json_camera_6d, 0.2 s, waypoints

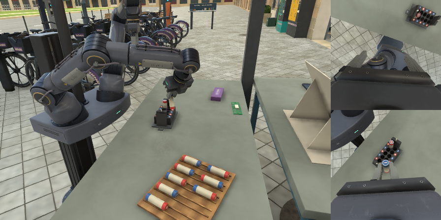R 27 -66 936, -26 48 84, 88 -24 41, 19. L -157 -336 1128, 4 89 45, 0 45 -89, 110. Base. Camera 529, -4 -89 -45
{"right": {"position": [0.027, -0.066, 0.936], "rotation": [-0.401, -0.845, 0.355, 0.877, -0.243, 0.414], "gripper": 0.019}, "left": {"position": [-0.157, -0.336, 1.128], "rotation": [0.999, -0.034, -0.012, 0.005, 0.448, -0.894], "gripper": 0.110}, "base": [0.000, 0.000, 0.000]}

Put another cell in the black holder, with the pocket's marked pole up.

{"right": {"position": [0.026, -0.087, 0.996], "rotation": [-0.315, -0.924, 0.217, 0.904, -0.223, 0.364], "gripper": 0.001}, "left": {"position": [-0.157, -0.336, 1.128], "rotation": [0.999, -0.034, -0.012, 0.005, 0.449, -0.894], "gripper": 0.110}, "base": [0.000, 0.000, 0.000]}
